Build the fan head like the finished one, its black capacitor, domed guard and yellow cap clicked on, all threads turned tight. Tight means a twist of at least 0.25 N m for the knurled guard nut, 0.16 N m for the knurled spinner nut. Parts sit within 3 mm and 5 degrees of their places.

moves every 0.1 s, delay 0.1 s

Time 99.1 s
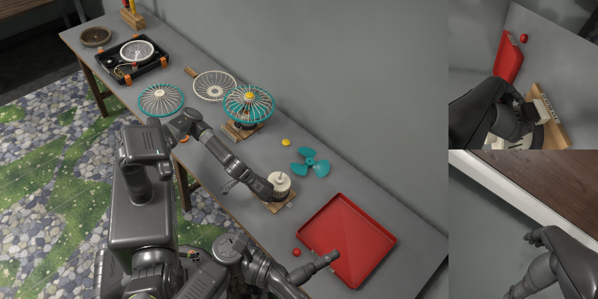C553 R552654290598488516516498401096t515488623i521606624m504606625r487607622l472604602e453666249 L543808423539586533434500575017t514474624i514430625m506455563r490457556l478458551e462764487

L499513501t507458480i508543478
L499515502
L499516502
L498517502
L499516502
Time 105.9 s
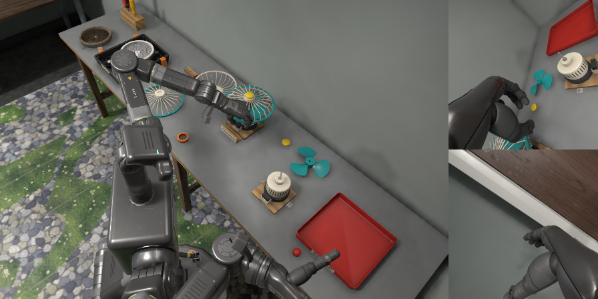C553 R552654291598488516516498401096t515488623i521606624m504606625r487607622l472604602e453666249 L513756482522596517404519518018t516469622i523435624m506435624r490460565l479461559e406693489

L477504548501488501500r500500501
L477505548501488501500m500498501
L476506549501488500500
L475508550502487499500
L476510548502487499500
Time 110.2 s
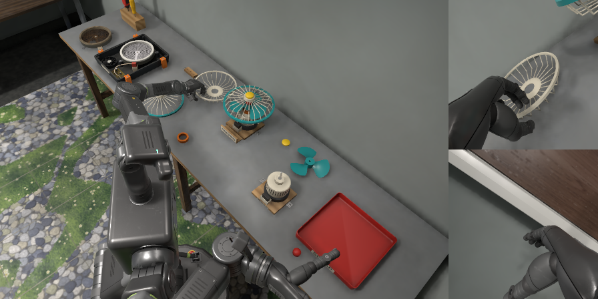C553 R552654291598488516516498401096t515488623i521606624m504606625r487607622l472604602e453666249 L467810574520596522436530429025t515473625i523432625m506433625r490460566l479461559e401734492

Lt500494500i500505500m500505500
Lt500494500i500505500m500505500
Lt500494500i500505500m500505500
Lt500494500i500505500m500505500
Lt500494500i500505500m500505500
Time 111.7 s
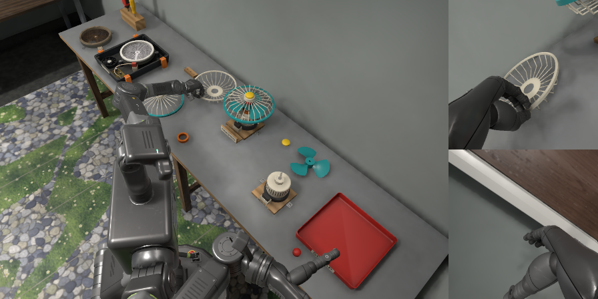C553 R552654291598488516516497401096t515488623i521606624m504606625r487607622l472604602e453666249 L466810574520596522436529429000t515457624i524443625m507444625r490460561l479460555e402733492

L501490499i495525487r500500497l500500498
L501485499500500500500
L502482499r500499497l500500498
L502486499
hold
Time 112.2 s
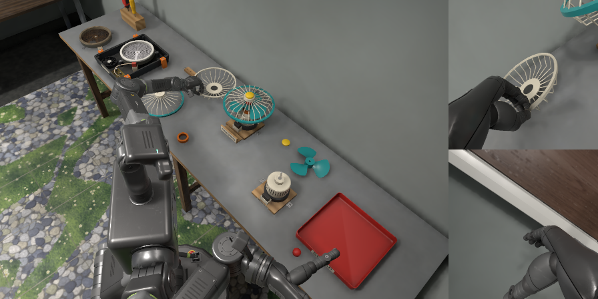C553 R552654291598488516516498401096t515488623i521606624m504606625r487607622l472604602e453666249 L467804574520596521436529429000t515457624i523443625m507444625r491459558l479460552e401727492

Lr499499499l500499499
hold
L500496499
L497483500500503501500r500499499l500499499
Re500500500 L494467500500506501500e487493493
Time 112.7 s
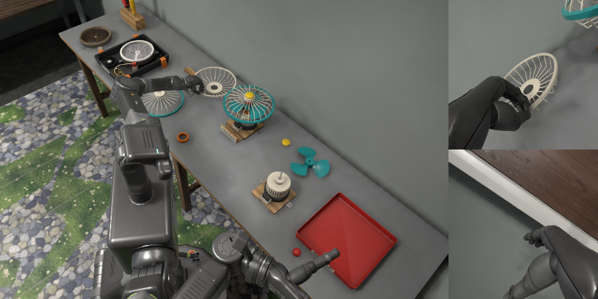C553 R552654291598488516516497401096t515488623i521606624m504606625r487607622l472604602e453666249 L466802574520596521435529430000t515457624i523443625m507444625r490458557l478459551e400726492

L491453500500509501500e484491491
L492446499499511501500e485490490
L496443496499511501500e487491491
L500443491499512501500e490489493
L506446485500512501500e492486494
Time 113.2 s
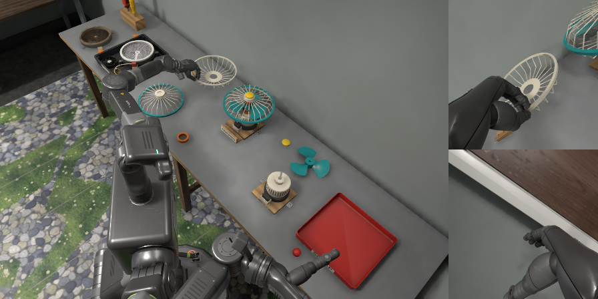C553 R551654291598488516516498401096t515488623i521606624m504606625r487607622l472604602e453666249 L463774572521596516422526444000t515457624i523443625m507444625r490458556l478458551e393720488

L512451478500512501500e494487496
L519456470499512501500
L523463463499511501500
L526472458499511501500
L528479456499512500500
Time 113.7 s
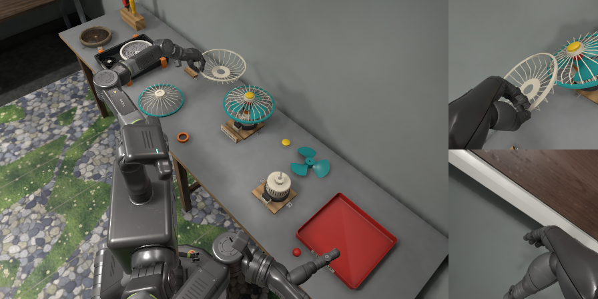C553 R552654291598488516516498401096t515488623i521606624m504606625r487607622l472604602e454666249 L472753555521597511411524461000t515457624i523443625m507444625r490458556l478458551e389712485

L529485455499512500500
L530490453499512500500t507458472m497525484r500499500
L530494451499512500500
L529496451499511499500
L529499451499511499500
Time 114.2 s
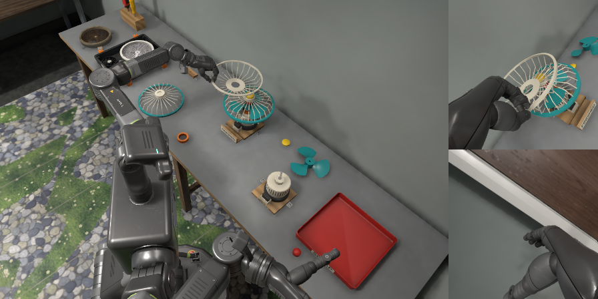C553 R552654291598488516516498401096t515488623i521606624m504606625r487607622l472604602e454666249 L487748530523597504404523481000t516457624i523443625m507444625r490457556l478458551e388710483

L529501452500512499500
L529503452500512500500
L529505451499512500500
L529506451499512499500
L528506451499512498500
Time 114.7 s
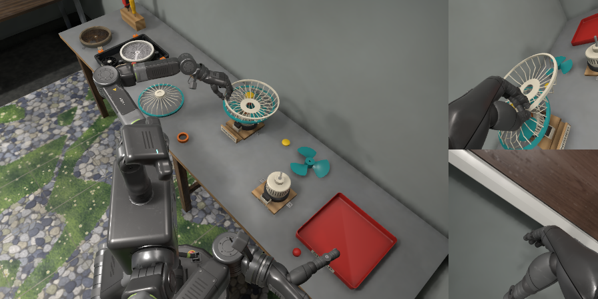C553 R552654291598488516516498401096t515488623i521606624m504606625r487607622l472604602e453666249 L502751504523597499403523502000t516457624i523443625m507444625r490457556l478458551e393709487

L528508450499512499500
L528509451500512499500
L528509451500512498500
L527510452499511498500
L527511452499511498500
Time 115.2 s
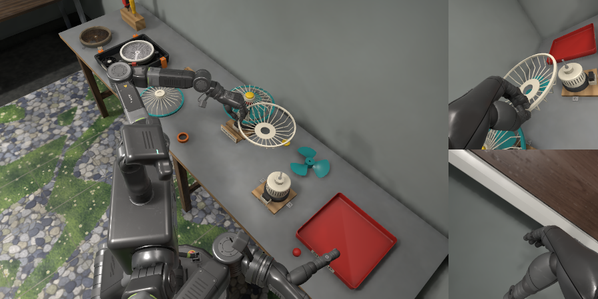C553 R552654291598488516516498401096t515488623i521606624m504606625r487607622l472604602e453666249 L517757475525597492407526525000t516457624i523443625m507444625r490457556l478458551e405711494

L527512452500512498500
L527512451500512498500
L526512452500511498500
L522510460500509498500
L516508469499507498500
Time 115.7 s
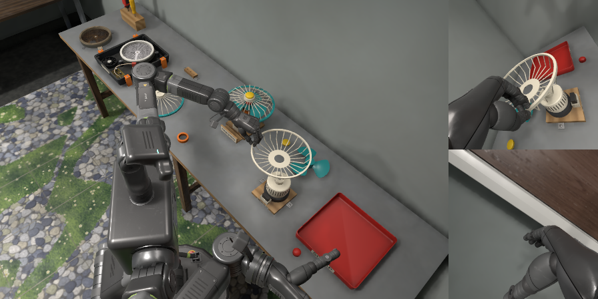C553 R552654291598488516516498401096t515488623i521606624m504606625r487607622l472604602e453666249 L529763453525596488414528542000t516457624i523443625m507444625r490457556l478458551e426718501

L509504482499504499500
hold
hold
hold
Lt506458473
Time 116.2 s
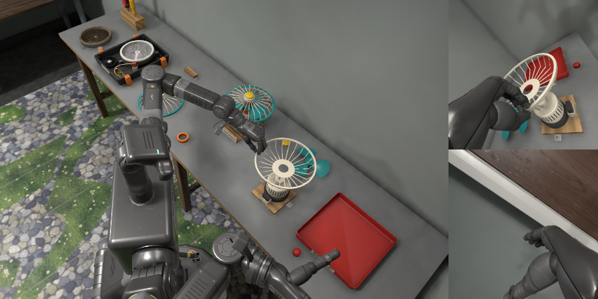C553 R552654291598488516516498401096t515488623i521606624m504606625r487607622l472604602e453666249 L531764448526596486415529545000t516457624i523443625m507444625r490457556l478458551e430720501

hold
L500506499
L499518498500500501500
L498526497
L498528497500500501500
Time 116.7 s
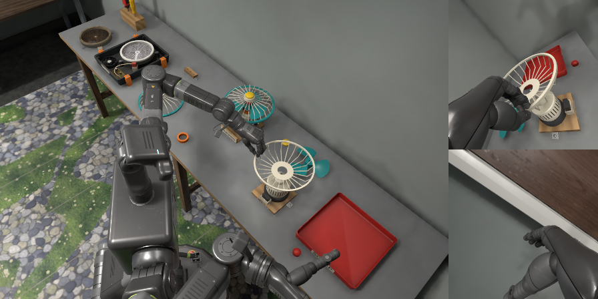C553 R552654291598488516516498401096t515488623i521606624m504606625r487607622l472604602e453666249 L530770448525596486415528544000t515457624i523443625m507444625r490457556l478458551e430721501

L498525498500500501500
L500519499
L501513500
L501509500
L501508500
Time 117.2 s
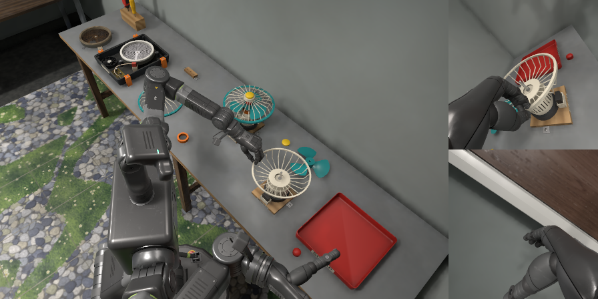C553 R552654291598488516516498401096t515488623i521606624m504606625r487607622l472604602e453666249 L530780447524596486415528544000t515457624i523443625m507444625r490457556l478458551e432723502

L501509500
L501510500
L501510500
L501507499
L501503499
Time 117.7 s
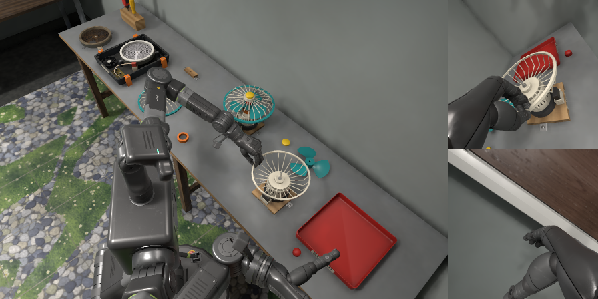C553 R552654291598488516516498401096t515488623i521606624m504606625r487607622l472604602e453666249 L530785447524596486415528544000t515457624i523443625m507444625r490457556l478458551e433724502

hold
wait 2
Lt502477490i498514495m498513493
Lt499500500i500501500m500501500
Lt500501500i500499500m500499500
Lt501501500i499498500m501498500
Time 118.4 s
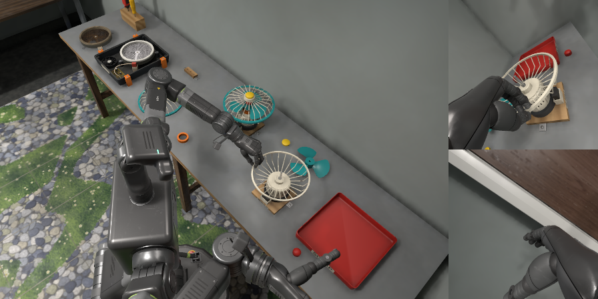C553 R552654291598488516516498401096t515488623i521606624m504606625r487607622l472604602e453666249 L530785447524596486415528544003t515460625i523442626m506442626r490457556l478458551e433724502

Lt501501499i499498499m501498499
Lt500501499i500498499m500498499
Lt500511499i500491499m500492499r500502503l500502503
Lt500514500i501487500m500489500r500503504l500501503
Li501491500m500492500r500501505l501502506
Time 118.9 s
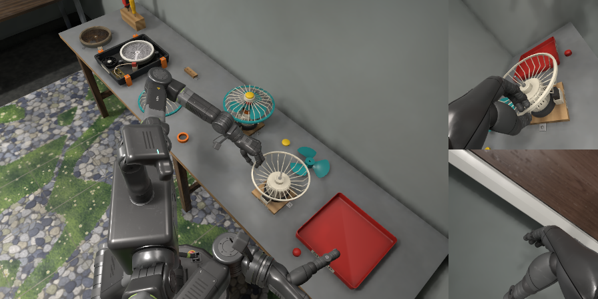C553 R552654291598488516516498401096t515488623i521606624m504606625r487607622l472604602e453666249 L530785447524596486415528544019t515468624i523433625m507435625r490459558l478459553e433724502

Lt500506501i501498501m500498501r500501503l500500504
L500491500i500503500l500500503
L500476500m500501500r500500502l500500502
L492468507501497501500t500506500i500496500m500494500r500500502
L478471518501493503500t500511500i500489500m500488500
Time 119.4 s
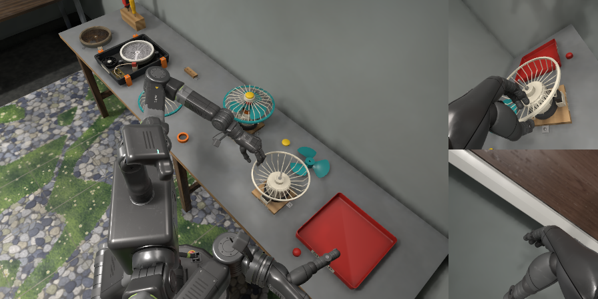C553 R552654291598488516516498401096t515488623i521606624m504606625r487607622l472604602e453666249 L528777449524596487414527543028t515475625i524431625m507432625r490459563l478460558e429721501

L466482525502490504500t500516500i500484500m500484500r500500502l500500501
L460492530502488504500t500517500i500484500m500484500r500500502e452471484
L458502531503487504500e453473480
L459507531503488504500r500500502l501501501e455474478
L460510531503488504500
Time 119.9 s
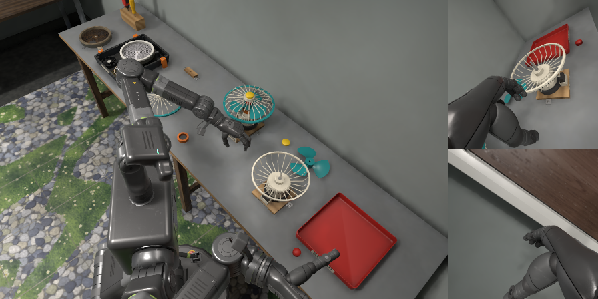C553 R551654291598488516516498401096t515488623i521606624m504606625r487607622l472604602e453666249 L505775466519598497404519523068t515495625i524412625m507412626r490460566l479461559e405706493

L460512531503488504500
L460515531502488504500
L461516531502488504500
L462518530501488504500
L461519530501488504500
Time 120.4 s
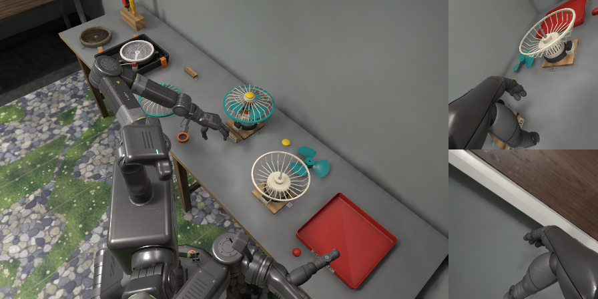C553 R552654290598488516516498401096t515488623i521606624m504606625r487607622l472604602e453666249 L485782482513599503401513503069t515496625i524412625m507411626r490460566l479461560e391694481

L462520531500488504500e490489486
L462521531499487504500e484502487
L463522531498487504500e476518487
L463523530497488504500e472526486
L464524528497489504500e478525488
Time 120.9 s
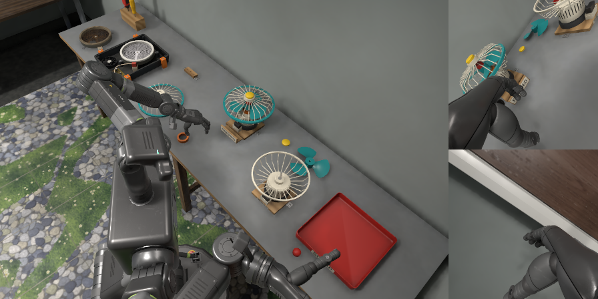C553 R552654291598488516516498401096t515488623i521606624m504606625r487607622l472604602e453666249 L464794498506600502402506480069t515496625i524412625m507411626r490460566l479461560e382699474

L464526528498488504500e485521491
L469525525499489504500e492517496
L476522520499491503500e495512499
L485515512500494502500
L494506505
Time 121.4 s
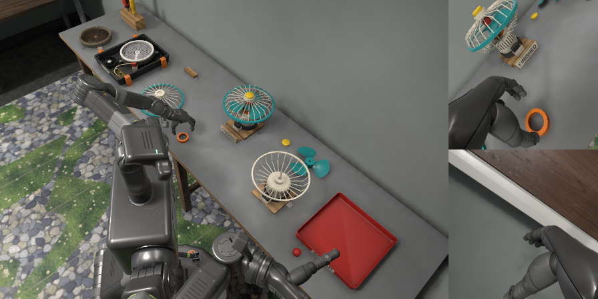C553 R552654291598488516516497401096t515488623i521606624m504606625r487607622l472604602e454666250 L449807510501600500407501463069t515496625i524412625m507411626r490460566l479461560e377707472

L500500500500500501500
L501499499
hold
hold
L501509500
L501519501
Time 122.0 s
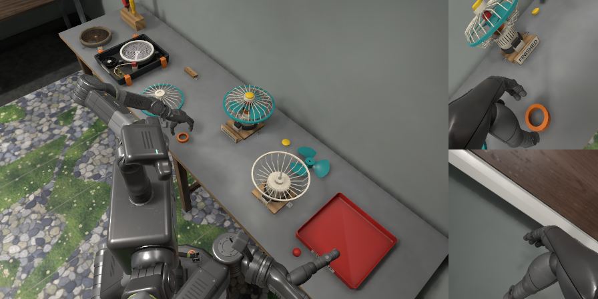C553 R552654291598488516516498401096t515488623i521606624m504606625r487607622l472604602e454666249 L448808510500600500407500463069t515496625i524412625m507411626r490460566l479461560e377708473

L501522501
L502520500
L501514499
L501508499
L501504499
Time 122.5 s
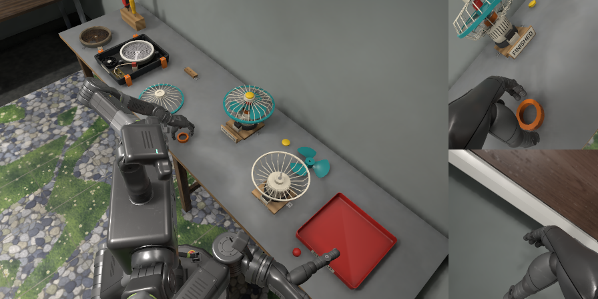C553 R552654291598488516516497401096t515488623i521606624m504606625r487607622l472604602e454666249 L448818511500600500407500463069t515496625i524412625m507411626r490460566l479461560e379715476

hold
hold
Lt500498500i500502500m500503500
Lt500496500i500505500m500505500
hold
Lt500496500i500505500m500505500
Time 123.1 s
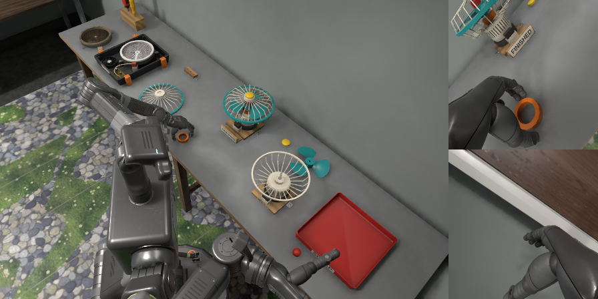C553 R552654291598488516516498401096t515488623i521606624m504606625r487607622l472604602e454666249 L448819511500600500407500463062t515493625i524416625m507415626r490460566l479461560e380715476

Lt500496500i500505500m500505500
Li500505500m500505500
Lt500496500i500505500m500506500
Lt500496500i500505500m500506500
Lt500501500i500505500m500503500
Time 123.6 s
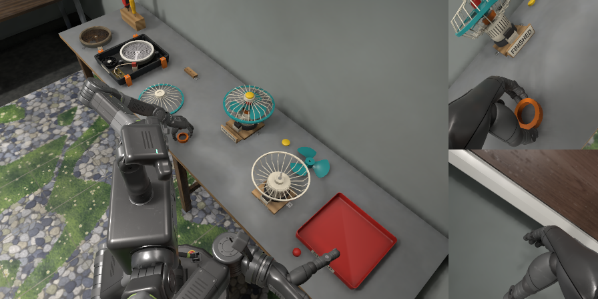C553 R552654291598488516516498401096t515488623i521606624m504606625r487607622l472604602e454666249 L448819511500600500407500463053t515489625i524421626m507422626r490460566l479461560e380715476

Lt500495500i500502500m500502499
Lt500486498i499504499m499505498r500500497l500500498
Lt501476496i499508498m499509497
Li499509498m499510497l501500497
Lt501477496i499513498m500513497r500500497
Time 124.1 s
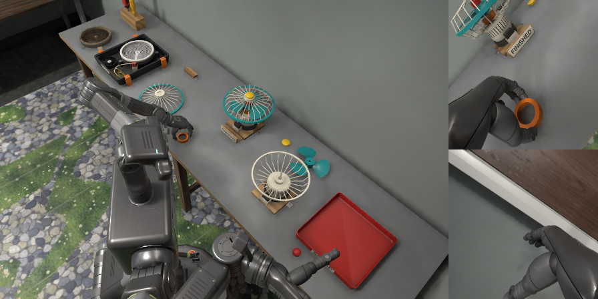C553 R552654291598488516516498401096t515488623i521606624m504606625r487607622l472604602e454666249 L448819511500600500407500463049t515487624i524422625m506423625r490460563l479461557e380715476

Ll501499497
Lr500500497
Lr500500497l500500498
Lm500512497l500500498
Lr499500497l500500498e496504496
Le492510492
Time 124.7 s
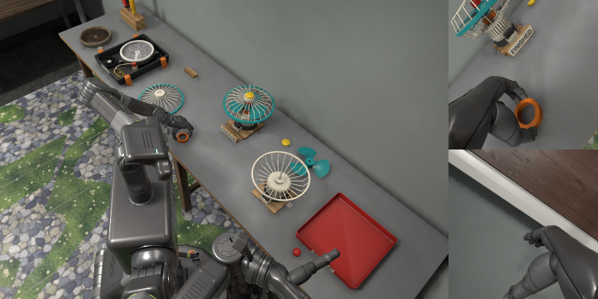C553 R552654291598488516516498401096t515488623i521606624m504606625r487607622l472604602e454666250 L448819511500600500407500463049t515487624i524423625m506423625r490460559l479460553e379715476

Lr500499498l500499498e488516488
Le487519486
L504492500
L510479500501499500500r499499499l500499499
L519469499502498500500e506474505
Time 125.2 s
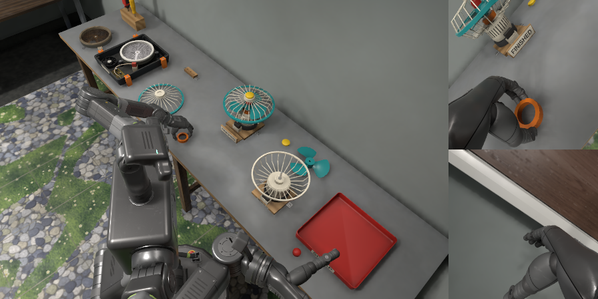C553 R551654291598488516516498401096t515488623i521606624m504606625r487607622l472604602e454666250 L449816511500600500407500462049t515487624i524423625m506423625r491459557l479459551e376718472

L531466497502498500500e507483506
L540466493502497499500r500498499
L543467490503496498500
L543467487504496498500
L543469484504497498500
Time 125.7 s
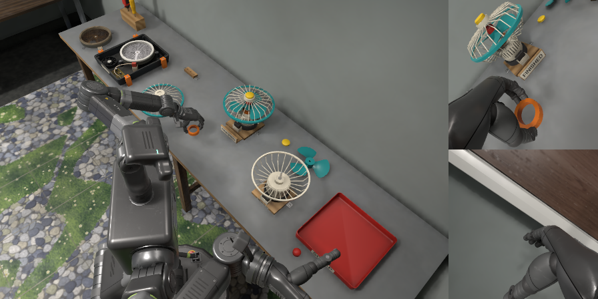C553 R552654291598488516516498401096t515488623i521606624m504606625r487607622l472604602e454666250 L467799508502600505410504458049t515487624i524423625m506423625r490457556l478458551e378720474

L545470482503496497500e514523514
L545472480502496497500e520520519
L544473478502497497500e525516523
L544474477501497497500
L544476475500497497500
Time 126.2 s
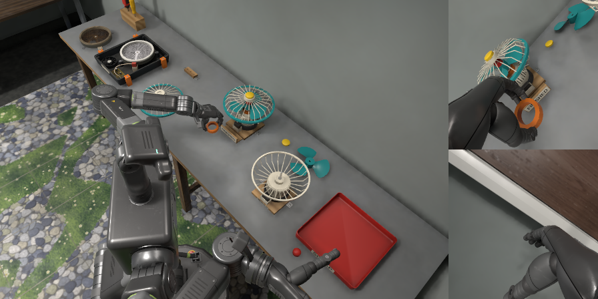C553 R552654291598488516516498401096t515488623i521606624m504606625r487607622l472604602e454666249 L493782497507599510413511452049t515487624i524423625m506423625r490457556l478458551e390729485

L544477473500497497500
L543478472499496497500
L543480471498496498500
L544481469498497499500
L544482468498497499500
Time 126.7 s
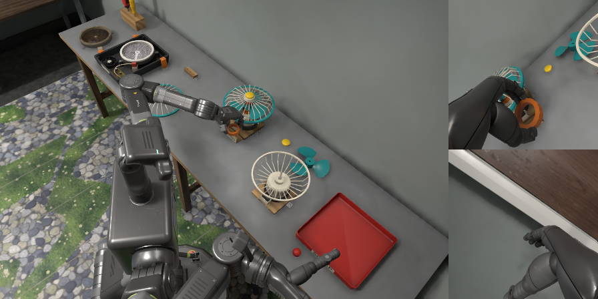C553 R552654291598488516516498401096t515488623i521606624m504606625r487607622l472604602e453666249 L513772483510599509417513446049t515487624i524423625m506423625r490457556l478458551e419725499

L542485468497497500500
L542487467497496501500
L542488464497496502500
L542491462497497502500e568480490
L540495461497497503500e565481484
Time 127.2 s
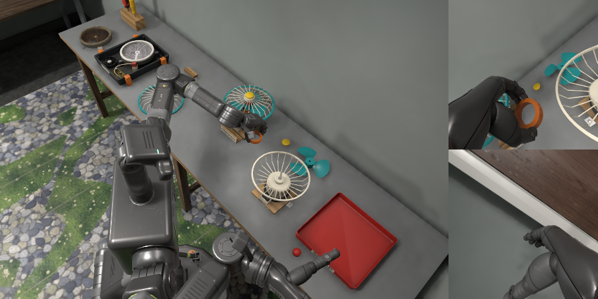C553 R552654291598488516516498401096t515488623i521606624m504606625r487607622l472604602e453666249 L536765465509600504420509440049t515487624i524423625m506423625r490457556l478458551e456716500

L538498460498497503500e563484478
L536505457498497503500
L532510456499496503500
L525517459499496503500
L517518466499498502500
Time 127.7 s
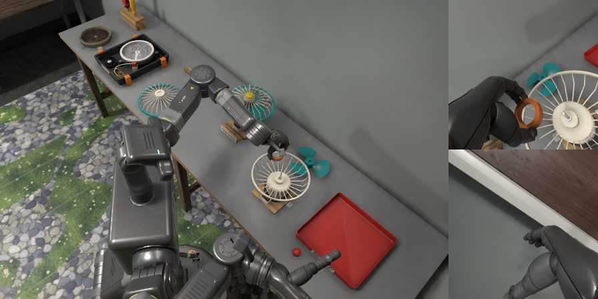C553 R552654290598488516516498401096t515488623i521606624m504606625r487607622l472604602e453666249 L554768442502600501424502435049t515487624i524423625m506423625r490457556l478458551e487712486

L509516476499499502500e523504483
L503508489e511500491
hold
hold
hold
